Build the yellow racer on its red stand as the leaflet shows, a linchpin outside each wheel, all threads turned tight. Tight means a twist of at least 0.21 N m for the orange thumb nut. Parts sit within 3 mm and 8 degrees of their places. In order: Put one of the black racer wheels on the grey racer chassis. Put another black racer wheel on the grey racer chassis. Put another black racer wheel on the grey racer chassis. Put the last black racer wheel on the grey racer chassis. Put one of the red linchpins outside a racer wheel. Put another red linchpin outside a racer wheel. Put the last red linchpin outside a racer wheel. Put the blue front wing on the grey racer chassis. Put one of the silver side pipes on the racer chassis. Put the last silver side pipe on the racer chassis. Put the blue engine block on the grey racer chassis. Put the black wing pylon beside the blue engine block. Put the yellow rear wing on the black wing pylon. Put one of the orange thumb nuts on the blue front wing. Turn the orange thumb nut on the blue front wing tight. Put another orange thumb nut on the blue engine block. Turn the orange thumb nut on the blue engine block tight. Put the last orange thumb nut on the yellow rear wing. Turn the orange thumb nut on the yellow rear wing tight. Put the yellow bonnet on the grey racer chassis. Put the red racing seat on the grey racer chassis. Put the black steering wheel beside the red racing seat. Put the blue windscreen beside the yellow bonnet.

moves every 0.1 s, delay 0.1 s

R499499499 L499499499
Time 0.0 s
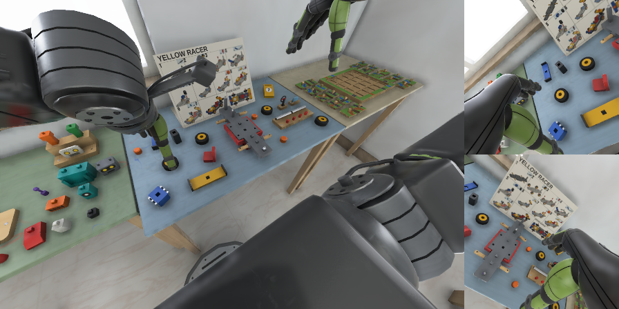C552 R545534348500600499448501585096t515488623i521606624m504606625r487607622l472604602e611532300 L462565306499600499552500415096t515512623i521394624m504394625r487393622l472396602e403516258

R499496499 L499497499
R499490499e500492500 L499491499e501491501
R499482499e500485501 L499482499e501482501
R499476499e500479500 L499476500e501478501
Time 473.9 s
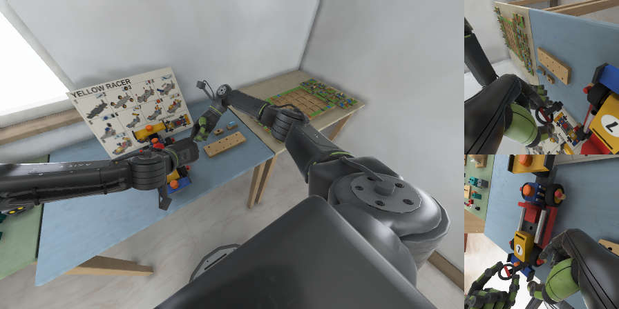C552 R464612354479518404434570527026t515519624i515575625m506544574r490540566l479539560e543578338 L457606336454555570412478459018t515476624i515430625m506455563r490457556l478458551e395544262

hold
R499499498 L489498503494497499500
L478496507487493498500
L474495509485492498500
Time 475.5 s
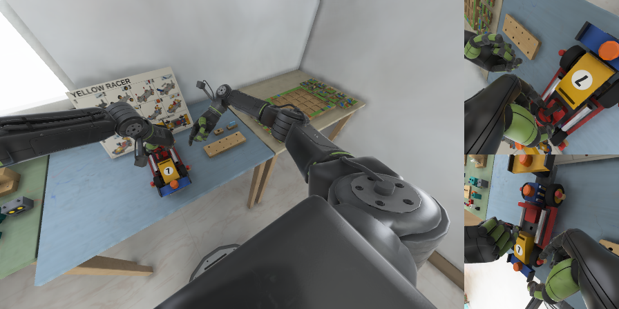C552 R464612354479518404434570527026t515519624i515575625m506544574r490540566l479539560e543578338 L432613343446581521422460452018t515476624i516431625m506455563r490457556l478458551e401534265

hold
L501505500501499499500
L501511500502498499500t502488497e499513503
L501513500502498500500e498515502
L501511499502498500500e498515502
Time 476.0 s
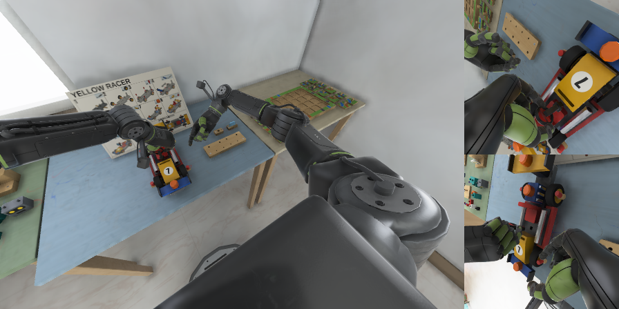C552 R464612354479518404434570527026t515519624i515575625m506544574r490540566l479539560e543578338 L433616344446581521423462450018t515476624i516431625m506455563r490457556l478458551e401538265

L500509499e499510501
L500507499
L500504499
hold
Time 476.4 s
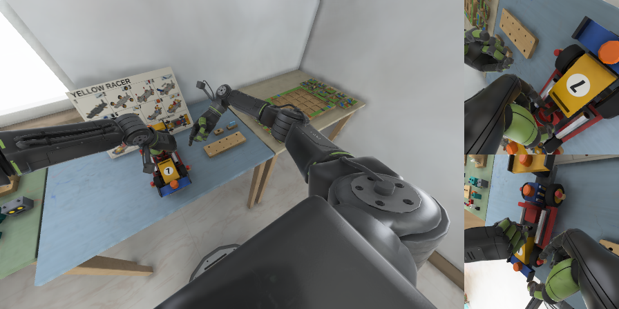C552 R464612354479518404434570527026t515519624i515575625m506544574r490540566l479539560e543578338 L433620344446581521423462448018t515476624i516431625m506455563r490457556l478458551e401541266

hold
hold
L499499498499501500500
L498499498499502501500
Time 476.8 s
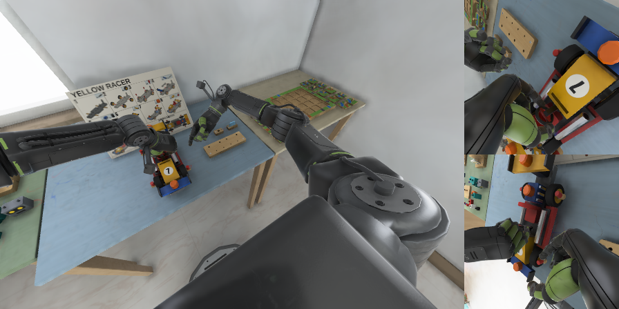C552 R464612354479518404434570527026t515519624i515575625m506544574r490540566l479539560e543578338 L433621344446581521423462449018t515476624i516431625m506455563r490457556l478458551e401541266

hold
L499499499500501500500
hold
hold
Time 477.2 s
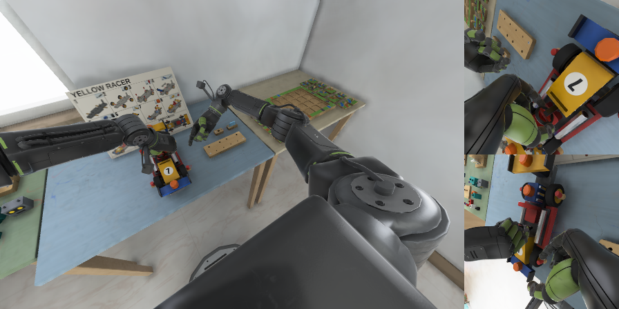C552 R464612354479518404434570527026t515519624i515575625m506544574r490540566l479539560e543578338 L432621344446581522422461451018t515476624i516431625m506455563r490457556l478458551e401541266

hold
L501500499
L501501499
L500501499
L500501498
L500502498
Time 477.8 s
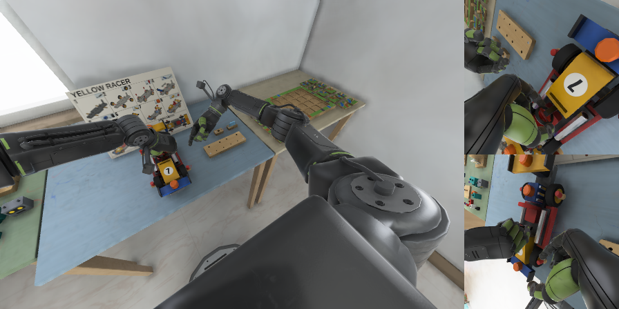C552 R464612354479518404434570527026t515519624i515575625m506544574r490540566l479539560e543578338 L432621344446581522422461451018t515476624i516431625m506455563r490457556l478458551e401542266

hold
hold
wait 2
L500500499
L500502499
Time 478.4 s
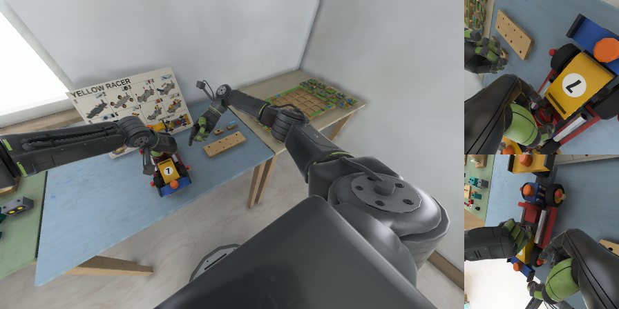C552 R464612354479518404434570527026t515519624i515575625m506544574r490540566l479539560e543578338 L433622344446581522422461451018t515476624i516431625m506455563r490457556l478458551e401542266

L500504498
L500503498
L500502498
L499500499
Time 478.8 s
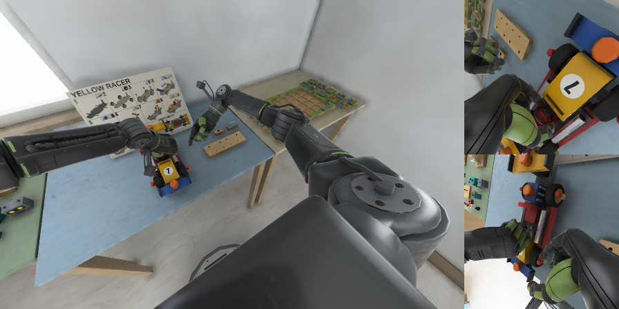C552 R464612354479518404434570527026t515519624i515575625m506544574r490540566l479539560e543578338 L433624344446581522422461451018t515476624i516431625m506455563r490457556l478458551e401543266

hold
hold
hold
Rt500497501i501504501m500500504
Rt499488502i501514502m499503521
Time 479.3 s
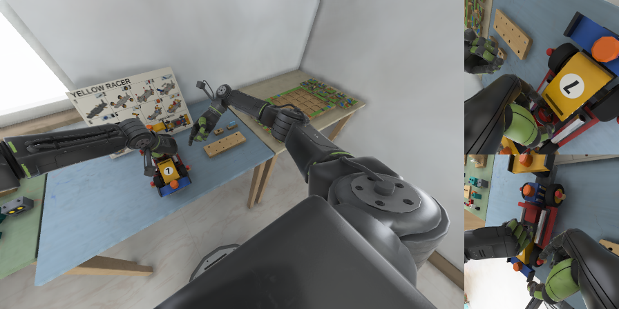C552 R464612354479518404434570527027t515518624i515577626m506543575r490540566l479539560e543578338 L432624344446581522422461451018t515476624i516431625m506455563r490457556l478458551e401543266

Rt500477500i503522500m498525542
Rt500475498i508523498m500548543
Rt500482497i506516497m501556526
Rt500491498i505507498m502533507
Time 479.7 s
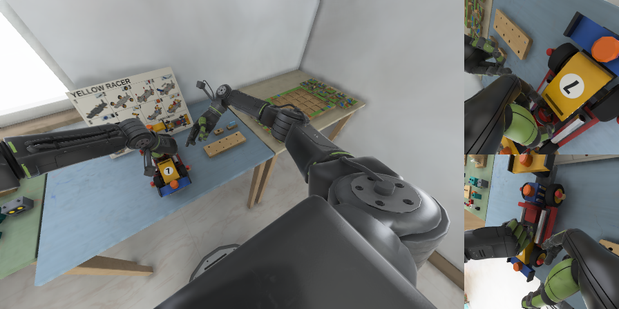C552 R464612354479518404434570527090t515491624i522604625m505588625r490540566l479539560e543578338 L432624344446581522422461451018t515476624i516431625m506455563r490457556l478458551e401543266

Rm501518500
hold
hold
hold
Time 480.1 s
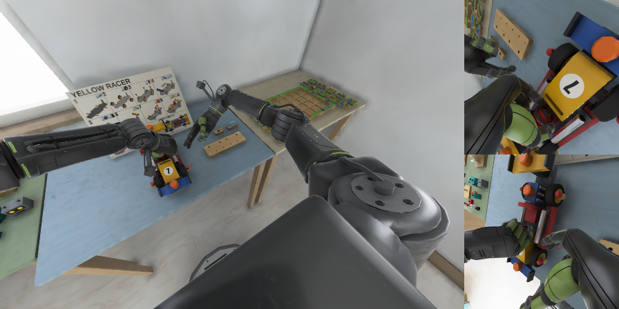C552 R464612354479518404434570527096t515488623i523605624m506606625r490540566l479539560e543578338 L432624344446581522422461451018t515476624i516431625m506455563r490457556l478458551e401543266

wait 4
R505499507505500499500t500503501i500498501m500497500 Lt502491498i501508498
R511500516511500497500t500506501i500495501m500495500 L501498498t500497500i500503500
R513500519513500497500t500505501m500495500 L505492497t500501500i500499500
R513501518513500497500t500505501i500497501m500499500 L509486495t499503500i500497500
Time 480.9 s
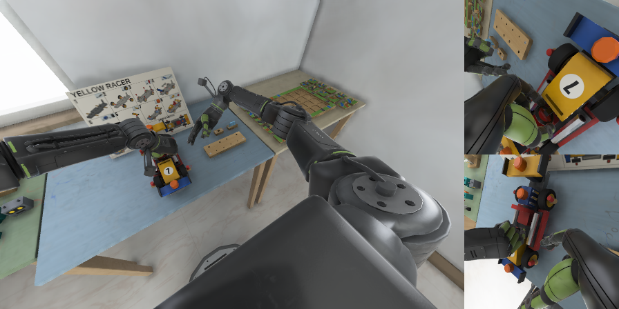C552 R468613360480530407436568536093t515493624i523600625m506602625r490540566l479539560e545575339 L433623344446581522422461451020t516477624i515429626m506455563r490457556l478458551e401542266

R513501518514500497500t500509502i500496501m500497501r500500498l500500498 L510483494t500503500
R512501518514500497500t500505500i500495500m500495500r499500500l499500500 L506482494500498498500
R512500518513500497500i500497500l500500501 L490480494503493490500t500502500i500499500m500501505r500501502l500501501
R512500518513500496500t500500499i500498499m500496499r500500501l500500501 L473480493505489482500m500501506r500502506l501502505e469500470
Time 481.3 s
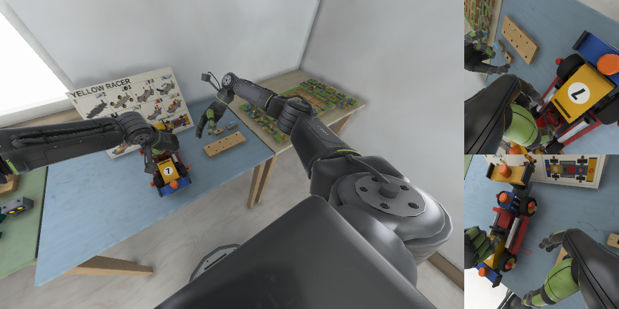C552 R474614369481549415439562549082t515500625i523596626m506597625r490540566l478539560e547572340 L434615341450584521422467446023t515480624i515427625m506456564r490457556l478458551e397539263

R511501517514500496500t500503500i500497500m500495500 L462482492506486477500i500499500m500500506r500501504l500502504e464507462
R511500517514500497500t500505500i500492500m500495500 L458486492507485476500m500500506r500503504l501501506e466514460
R512501517513500497500i500496500m500495500 L457493492507485476500m500500505r500502504l501501504
R513501518513500497500t500504500i500497500m500495500 L458499492507485476500m500500504l501501504
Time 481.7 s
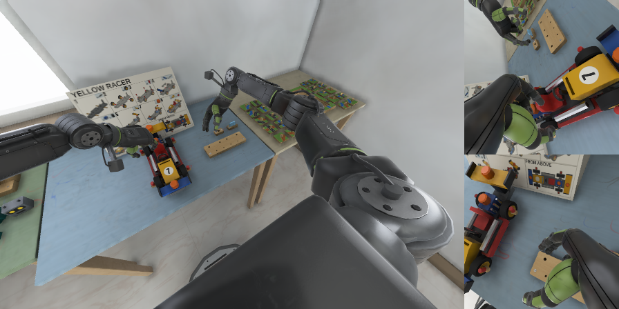C552 R479616378485566427443554561072t515504625i523589626m506591625r490540566l478539560e551569340 L419610339478595521430500428024t515480624i515426625m506456572r490461563l479461558e383544245

R513501518513500497500t500504500i500497500m500495500e507492501 L459505492507485476500l500500502
R512501517513500497500t500504500i500491500m500495500 L461509493507486478500r500499502l500500501
R512501517513500497500t500504500i500497500m500495500 L465511493506487480500
R512501517513500497500t500509500i500497500m500495500 L471510493505489483500
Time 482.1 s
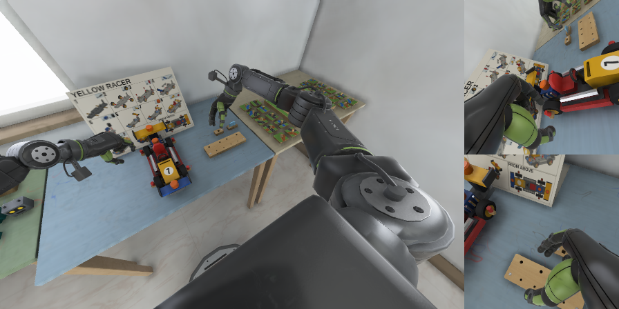C552 R485618387488580441445544571061t515508625i523583626m506585625r490540566l478539560e555566341 L403613337506596529453528417025t515480624i515426625m506456574r490460566l478461560e376559231

R513501517513500497500t500504500i500496500m500495500 L483506496503494491500
R513502517513500497500t500508500i500490500m500495500
R512502518513500497500t500503500i500496500m500495500 L502499499500500500500
R513502518513500497500t500508500i500494500m500495500 L502499499
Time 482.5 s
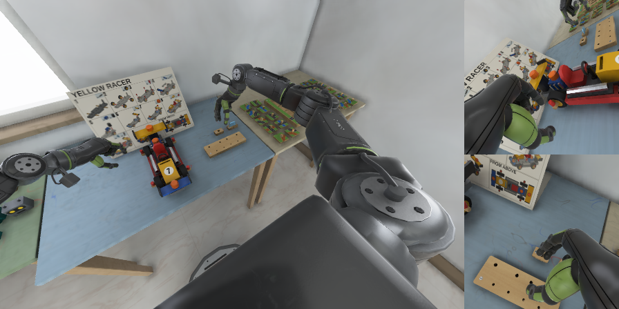C552 R491620396493591458447532578046t515516625i523576626m506578625r490540566l478539560e559565340 L399615336512594532460534415025t515480624i515426625m506456574r490460566l478461560e376564228

R512502517513500498500t500503500i500495500m500495500
R512503516513500497500t500504500i500494500m500495500
R512503516514500497500t500504500i500494500m500495500
R512504517514500497500t500505500i500493500m500495500
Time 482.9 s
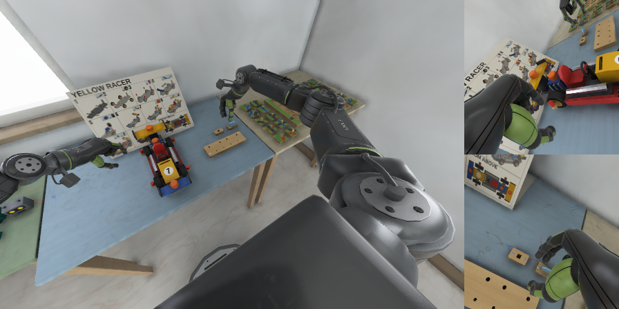C552 R496621405497597478447518583035t515521625i523570626m506572625r490540566l478539560e563565339 L399615336512594532460534415025t515480624i515426625m506456574r490460566l478461560e376564228

R512505517513500497500t500505500m500495500
R511506516512500497500t500505500i500496500m500495500e504499499
R509511513510500498500t500505500m500495500
R507513509508500499500t500502499i500498499m500499500
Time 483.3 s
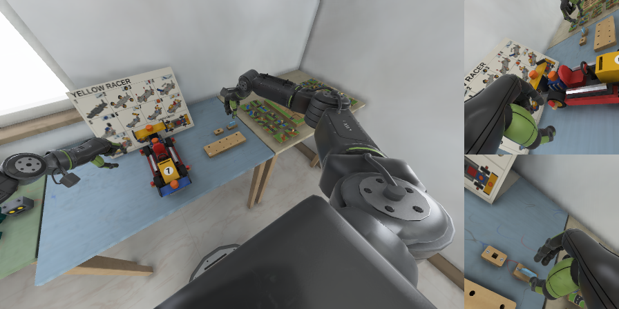C552 R501625413501600495448505585023t515527625i523564626m506566625r490540566l478539560e565566339 L399615336512594532460534415025t515480624i515426625m506456574r490460566l478461560e376563228

R504509504t500506498i500496499m500498499r500500499l501500499
Rt500503499i500498499r500500499
R500499499t500506499i500497499m500497499r500500498l500500499
R500499498t501509498i500496499m500495499r500500497l500500497
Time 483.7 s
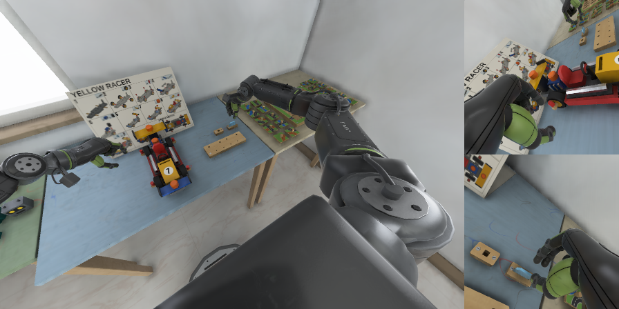C552 R502628415502600499448502585015t515532623i523561625m506563624r490540565l479539559e565567338 L399615336512594532460534415025t515480624i515426625m506456574r490460566l478461560e376563228

R500500498t501509498r500500497
R499507499501500500500t499495502i500504501m500502501r500500502l500500502
R498516499r500500502l500500502
R498519498501499501500r500500502
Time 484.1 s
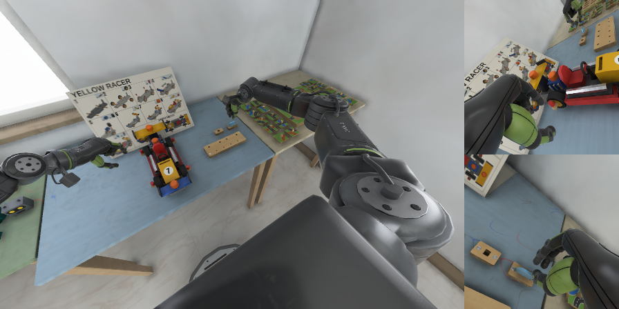C552 R502632415502600499448502585014t515533624i523562625m506563625r490540565l479539559e564569338 L399615336512594532460534415025t515480624i515426625m506456574r490460566l478461560e376563228

R499518499r500500501l500500501
R500515499
R500511499
R500505499
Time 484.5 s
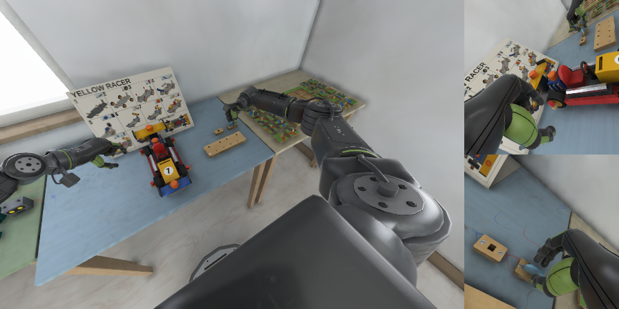C552 R502639415501600500447501585018t515530625i523563625m506563625r490540566l478539560e563572338 L399615336512594532460534415025t515480624i515426625m506456574r490460566l478461560e376563228

hold
hold
Rt500506499i500496500m500496500
hold
Rt500505500i500495500m500496500
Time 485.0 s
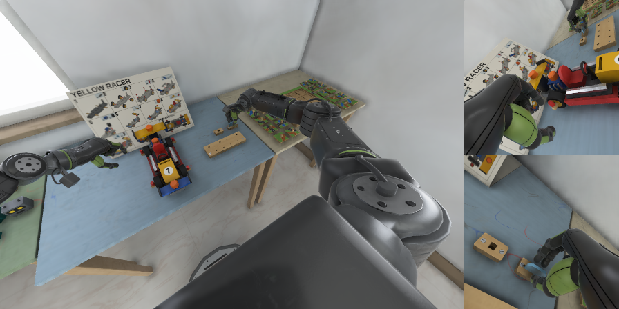C552 R502640415501600500447500585013t515533624i523561625m506561625r490540566l478539560e563573338 L399615336512594532460534415025t515480624i515426625m506456574r490460566l478461560e376563228

Rt500503500i500495500m500496500
Rt500503500i500495500m500496500
Rt500504500i500495500m500496500
Rt500504500i500495500m500496500
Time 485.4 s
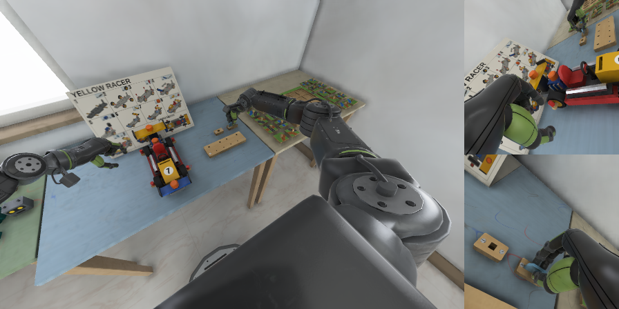C552 R502640415501600500447500585004t515537624i523555626m506556625r490540566l478539560e563573338 L399615336512594532460534415025t515480624i515426625m506456574r490460566l478461560e376563228

Rt500499500i500500499m500495500
Rt501504498i500498498m500499499
Rt501510497i499496498m500499498r500500498l501500498
Rt501514496i499494499m500498498r500500497
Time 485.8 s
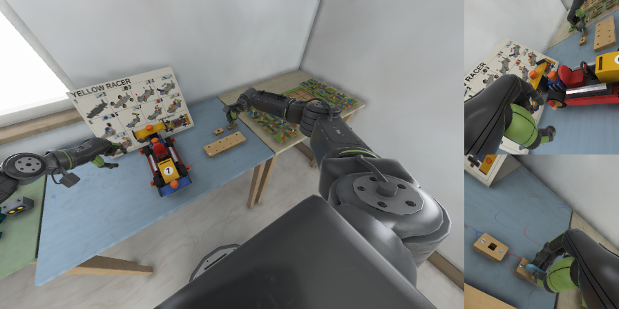C552 R502640415501600500447500585002t515537624i524554625m506554625r490540566l478539560e563573338 L399615336512594532460534415025t515480624i515426625m506456574r490460566l478461560e376563228

R500499498t501512496m500496498r500500497l501500497
Ri498493498m500495498r500500497
Rr500500497l501500497
Rr500500497
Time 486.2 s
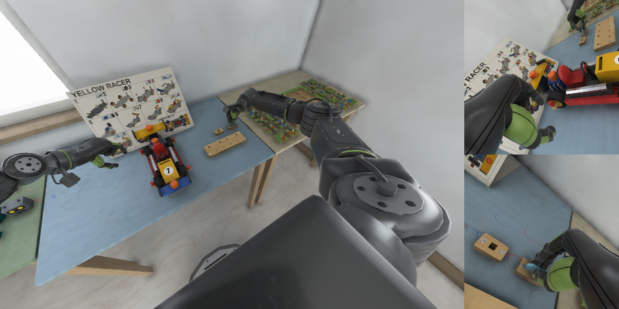C552 R502640414501600500447500585001t515539624i524554626m507555625r490540562l479539556e563573338 L399615336512594532460534415025t515480624i515426625m506456574r490460566l478461560e376563228

hold
Rr500501497l500500498
R500498499
R500494499
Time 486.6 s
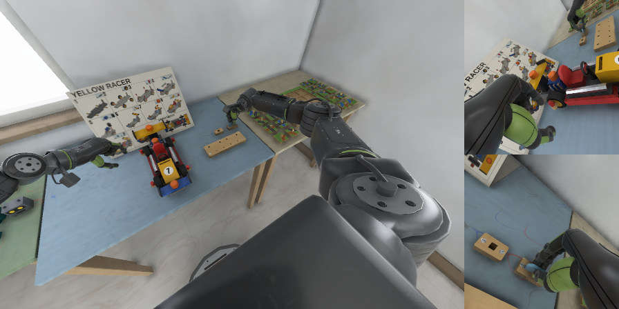C552 R502640414501600500447500585001t515539624i523554626m507555625r491541558l479539553e563572338 L399615336512594532460534415025t515480624i515426625m506456574r490460566l478461560e376563228

R500488499r499501498l500501499
R501483499
R499481497
R491477486502500500500r500501499l500501499
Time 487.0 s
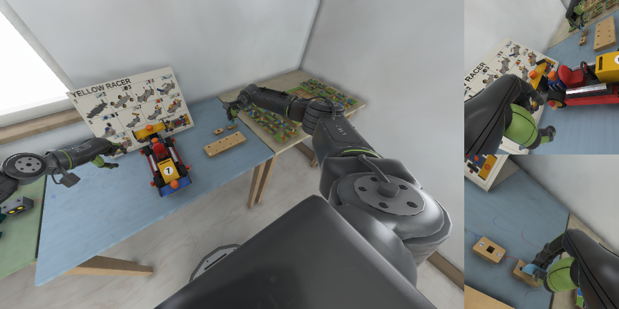C552 R501634414501600500447500585001t515539624i523554626m507555625r490541557l479540552e565570338 L399615336512594532460534415025t515480624i515426625m506456574r490460566l478461560e376563228

R481474475503500501500
R475478466504500501500
R470483460506500502500e506495499
R467486458506500502500
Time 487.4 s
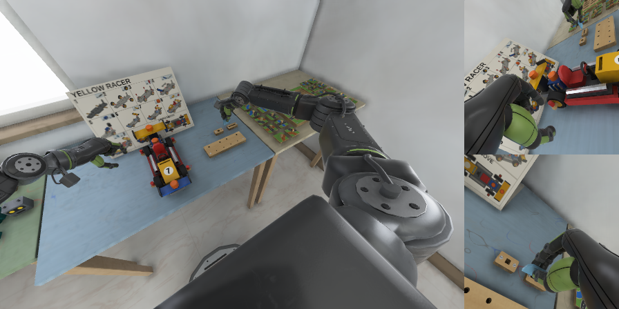C552 R491624401499600508447493585001t515539624i523554626m507555625r490542556l478541551e570567337 L399615336512594532460534415025t515480624i515426625m506456574r490460566l478461560e376564228

R466487458506500502500
R466489457506500502500
R467489457506500502500
R467489457506500502500e481506504
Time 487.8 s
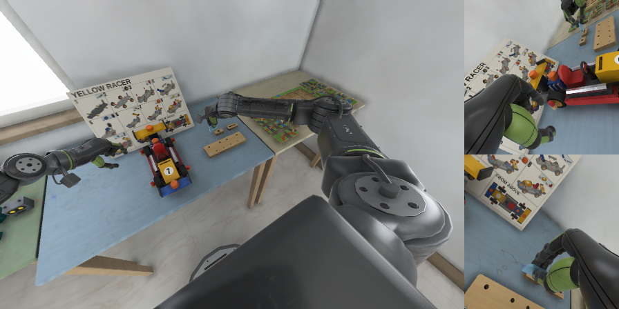C552 R476619384496598518448482584001t515539624i523554626m507555625r490542556l478541551e566570337 L399615336512594532460534415025t515480624i515426625m506456574r490460566l478461560e376564228

R467488458506499501500e475505505
R467488459506500501500e471506505
R467488458506500502500e468506504
R467489458506500502500e463507502
